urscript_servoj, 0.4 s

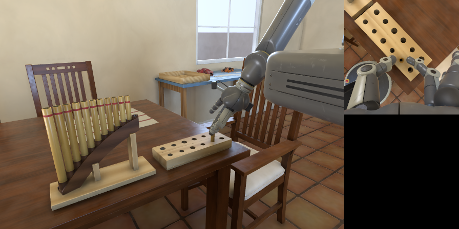R joints 42 55 33 128 -48 -7 61, 513 52 96, 28 44 -86, 84 -54 -1, 25, tips 0 -26 175, 30 125 157, 0 23 178, -30 125 157. Torso joints 866. Camera -145 426 402, 90 -28 -32, -31 -95 -3
servoj([0.7380, 0.9651, 0.5696, 2.2328, -0.8304, -0.1171, 1.0567])
rq_move(213)
set_thumb([0.000, -0.026, 0.175])
set_index([0.030, 0.125, 0.157])
set_middle([0.000, 0.023, 0.178])
set_ring([-0.030, 0.125, 0.157])
set_torso([0.866])

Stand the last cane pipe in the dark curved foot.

servoj([0.7115, 0.9839, 0.5369, 2.2230, -0.8020, -0.1480, 1.0407])
rq_move(232)
set_thumb([0.000, -0.020, 0.175])
set_middle([0.000, 0.016, 0.178])
